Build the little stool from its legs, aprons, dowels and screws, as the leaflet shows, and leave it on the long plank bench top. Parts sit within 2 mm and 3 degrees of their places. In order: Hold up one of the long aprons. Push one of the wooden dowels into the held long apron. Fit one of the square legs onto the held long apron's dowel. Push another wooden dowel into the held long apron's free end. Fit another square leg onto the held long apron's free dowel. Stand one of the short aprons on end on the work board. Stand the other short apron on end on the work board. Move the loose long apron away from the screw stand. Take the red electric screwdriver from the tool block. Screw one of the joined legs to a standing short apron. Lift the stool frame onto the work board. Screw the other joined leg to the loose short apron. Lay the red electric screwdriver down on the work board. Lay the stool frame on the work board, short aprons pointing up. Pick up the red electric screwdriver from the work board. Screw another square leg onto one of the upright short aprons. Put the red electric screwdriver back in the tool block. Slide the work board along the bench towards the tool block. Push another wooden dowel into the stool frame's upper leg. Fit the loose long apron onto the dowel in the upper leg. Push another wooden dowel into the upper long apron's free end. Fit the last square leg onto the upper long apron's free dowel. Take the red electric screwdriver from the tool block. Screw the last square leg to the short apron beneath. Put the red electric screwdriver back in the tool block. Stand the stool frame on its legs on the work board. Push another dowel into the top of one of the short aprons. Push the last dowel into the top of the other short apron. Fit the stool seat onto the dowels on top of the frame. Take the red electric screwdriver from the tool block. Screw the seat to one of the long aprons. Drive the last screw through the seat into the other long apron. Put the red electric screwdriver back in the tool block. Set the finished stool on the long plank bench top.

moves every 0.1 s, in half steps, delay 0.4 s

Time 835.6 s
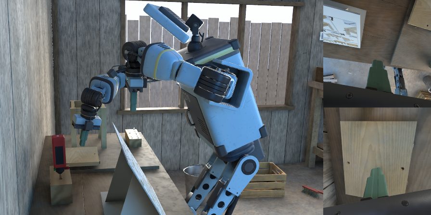C513 R419640657478597505587518546000e463573723 L478589602497599512478488597000e544556558

R496536499
R496534497
R500530498
R521520503
R541516509
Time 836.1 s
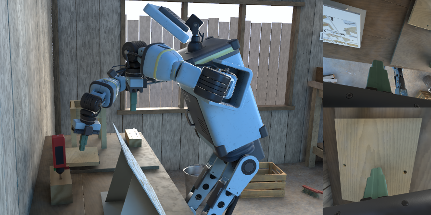C513 R418646657478597505587517546000e464576722 L478589602497599512478488597000e544556558

R556514513
R563514516
R565514516
R565514516502500498500
R563516516
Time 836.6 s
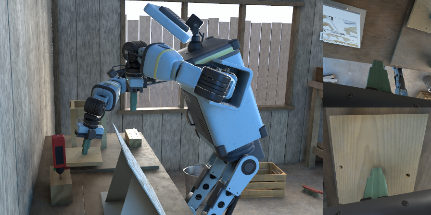C513 R422649657476597504587519545000e464578723 L478589602497599512478488597000e544556558

R563518516
R561520516
R559518516
R559518516502500498500
R561516516e499498506
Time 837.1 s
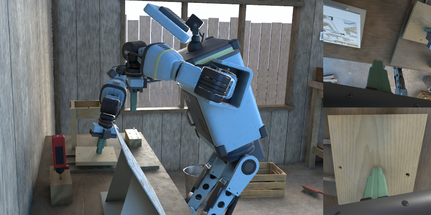C513 R438649660476597504587519545000e460575731 L478589602497599512478488597000e544556558

R563518516e499498504
R563518516
R563520516
R561522516
R563522518
